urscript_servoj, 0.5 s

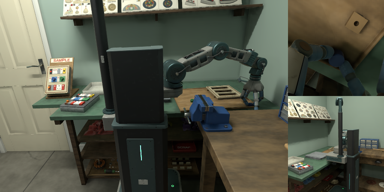R joints 83 -9 62 54 0 64 24, 220 -668 25, 0 0 -100, -15 -99 0, 20, tips 0 -18 156, 111 0 149, 0 21 157, -112 0 148. Torso joints 579. Base. Camera -894 -99 539, 92 10 -37, 8 -100 -6
servoj([1.4523, -0.1518, 1.0898, 0.9343, -0.0028, 1.1182, 0.4228])
rq_move(223)
set_thumb([0.000, -0.018, 0.156])
set_index([0.111, 0.000, 0.149])
set_middle([0.000, 0.021, 0.157])
set_ring([-0.112, 0.000, 0.148])
set_torso([0.579])
set_base([0.000, 0.000, 0.0000])

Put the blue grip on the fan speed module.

servoj([1.4880, -0.2123, 0.9854, 0.9635, -0.0009, 1.1921, 0.4410])
rq_move(247)
set_thumb([0.000, 0.002, 0.144])
set_index([0.101, 0.000, 0.154])
set_middle([0.000, -0.014, 0.134])
set_ring([-0.101, 0.000, 0.154])
